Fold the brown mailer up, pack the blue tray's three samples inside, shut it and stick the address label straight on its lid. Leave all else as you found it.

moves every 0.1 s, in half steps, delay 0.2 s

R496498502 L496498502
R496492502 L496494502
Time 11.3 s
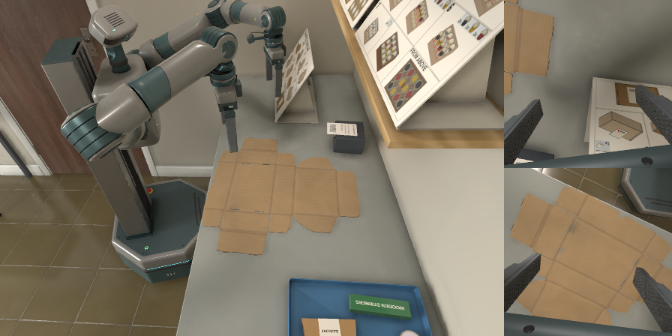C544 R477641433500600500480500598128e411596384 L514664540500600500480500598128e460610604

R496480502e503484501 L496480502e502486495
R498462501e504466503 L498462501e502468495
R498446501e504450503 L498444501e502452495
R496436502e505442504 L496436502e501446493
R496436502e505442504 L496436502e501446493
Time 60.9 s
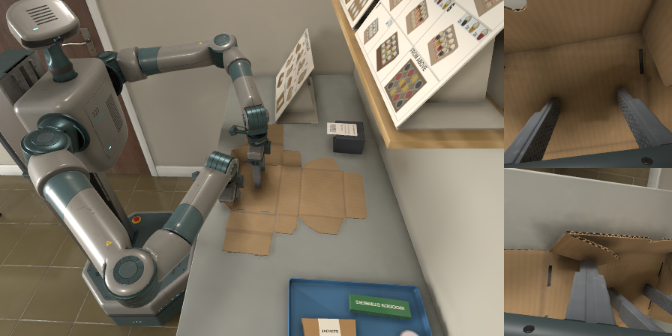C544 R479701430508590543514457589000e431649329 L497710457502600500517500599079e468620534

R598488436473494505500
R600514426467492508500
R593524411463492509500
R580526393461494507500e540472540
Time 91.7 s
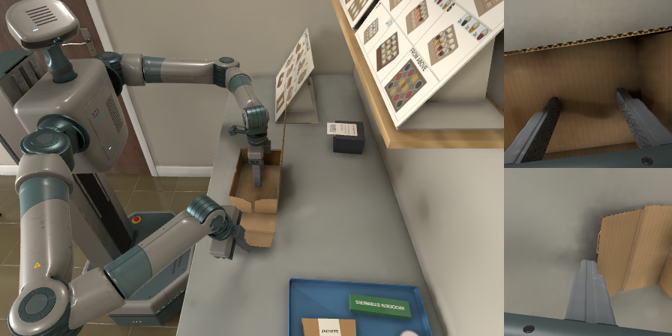C544 R486704378529593524520470593000e401640308 L497710457501600500514500599079e468643538

hold
R500486518520498496500
R502474527535498491500
R505464536542500490500
R504464541540500491500
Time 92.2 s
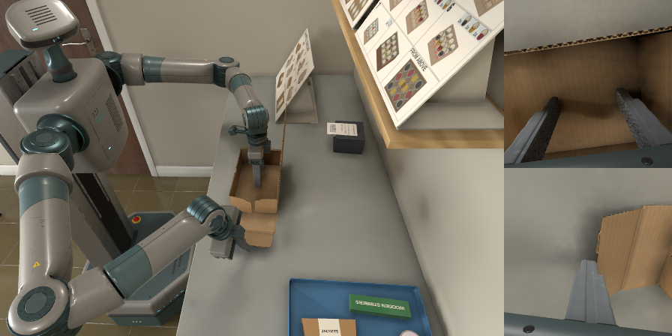C544 R486703378529591528519465592000e398640307 L497710457501600500514500599079e468643538

R505466546532500494500
R507474542521498497500
R507496536515486505500
R513512534513474512500
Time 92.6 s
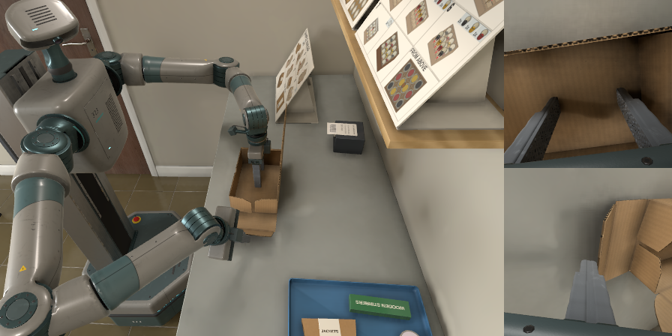C544 R487697385533582547518446582000e394640306 L497710457501600500514500599079e467643538

R536500538515478508500
R562474547517492496500
R576460551514510483500
R573464550510520472520
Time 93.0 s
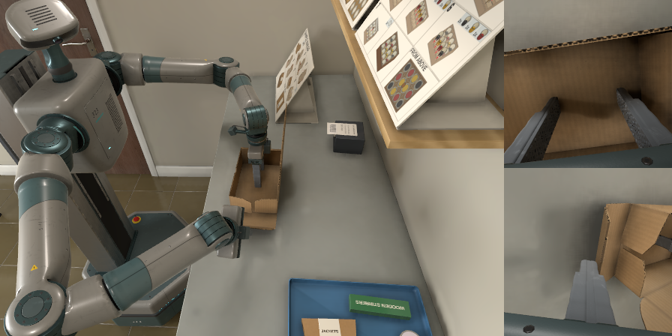C544 R490697390523579557511440579000e402643310 L497710457501600500514500599079e468643538

R560474551505524472500e518502508
R546482553500522473522
R531488560499520477500
R520494565499518480512
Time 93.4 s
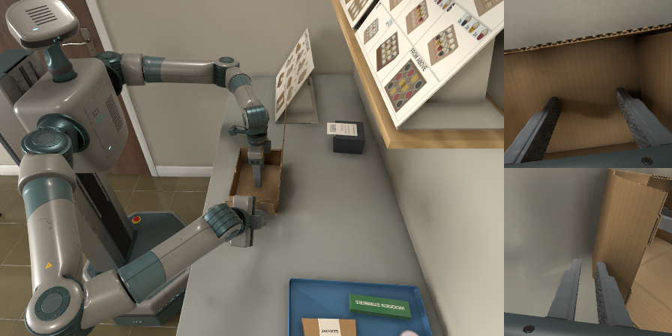C544 R501691399539571558510434574034e406644311 L497710457502600500514500599079e468643538

R513500573497516481500
R512504577494514484500
R512514572483514483500
R511520562467516484504
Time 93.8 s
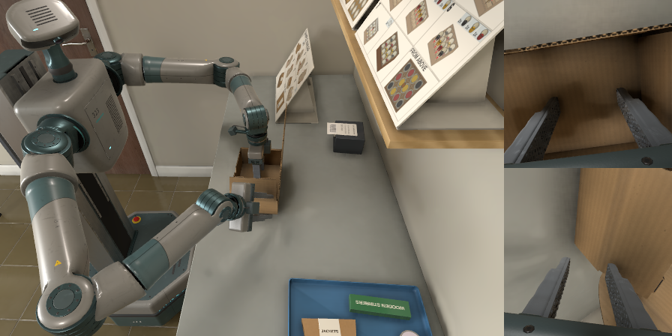C544 R505691410553566552510433574049e411647314 L497710457502600500514500599079e468643538

R510532547447518482500
R509540529433518478500
R509542508431518475500
R505542496433516471487
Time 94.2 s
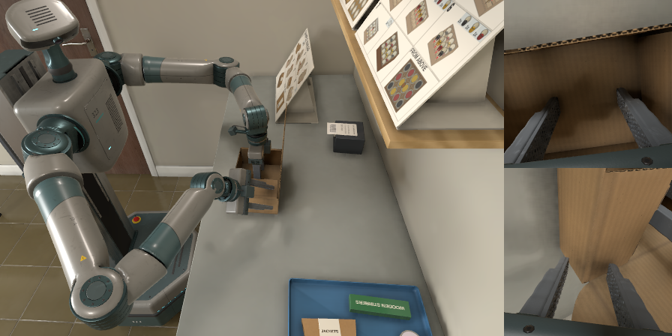C544 R506694419565569533511448585053e424653325 L497710457502600500514500599079e468643538

R502540487431512475500
R499534487430506481490e569516576
R499524480447504491486e548496549
R499516480470502497468e521488518
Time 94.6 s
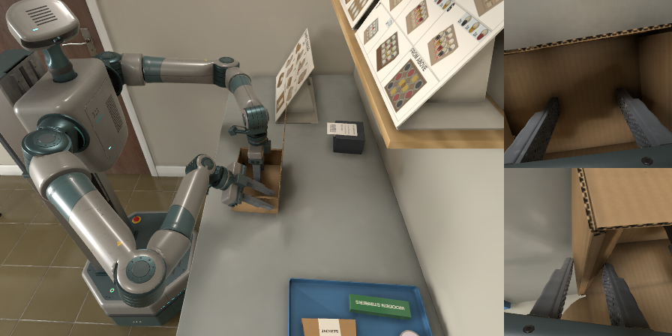C544 R507700418578562500513483598033e436659338 L497710457502600500514500599079e468643537

R500510482
R498512483
hold
hold
